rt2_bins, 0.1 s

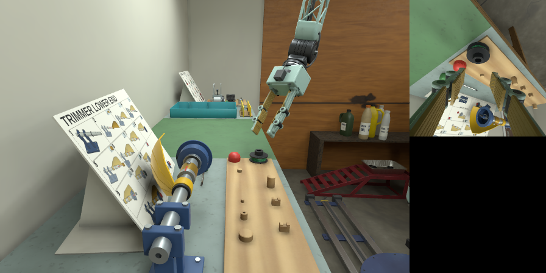R 704 21 120, 44 48 -76, -67 74 7, 57. Base. Camera 833 904 347, 9 -96 -28, -100 -9 -1

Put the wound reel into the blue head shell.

0 130 130 121 126 125 130 173 128 128 128
